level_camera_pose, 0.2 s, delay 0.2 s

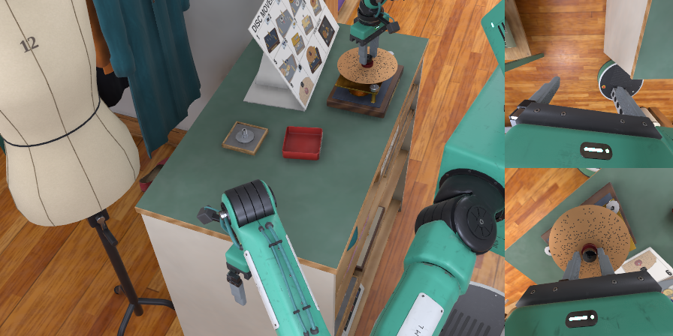R 234 1087 1405, 1 100 -1, -73 0 -68, 34. L -73 985 633, 0 100 0, 57 0 82, 110. Base. Camera 1209, -6 73 68, 100 9 0
R559772601501600499427500432034 L482746408500600500557500582110 B500500500

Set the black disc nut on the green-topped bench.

R559772601501600499427500432000
